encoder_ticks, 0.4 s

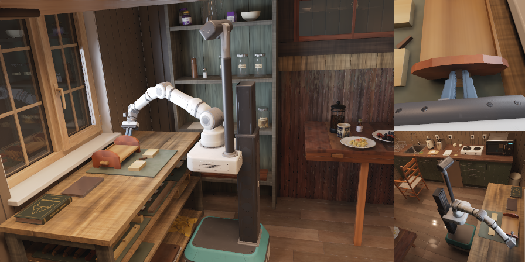R joints 22 64 58 -144 -78 52, 716 -124 101, -2 63 -78, 100 3 1, 11. Torso joints 487. Base. Camera -472 1819 839, 31 -90 -31, -95 -31 -7
2297,2776,2709,414,1155,2641,11,487,0,0,2048

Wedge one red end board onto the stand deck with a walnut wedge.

2297,2783,2709,416,1161,2636,0,487,0,0,2048
